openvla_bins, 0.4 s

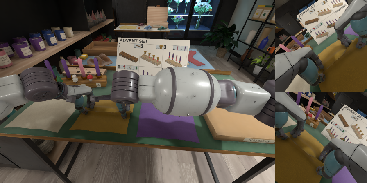R -62 96 578, 0 79 61, -5 -61 79, 25, tips 22 35 153, 29 81 154, 5 80 154. L -244 84 594, 1 77 63, -29 61 -74, 19, tips 21 -40 152, 30 -79 154, 6 -80 155. Base. Head 4 37. Camera 445, 0 -80 -60

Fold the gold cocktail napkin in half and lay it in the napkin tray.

128 128 128 128 128 128 61 127 129 128 128 128 128 128 128 128 129 125 132 129 128 128 45 128 128 128 128 128 128 128 128 128 128 128 128 128 128
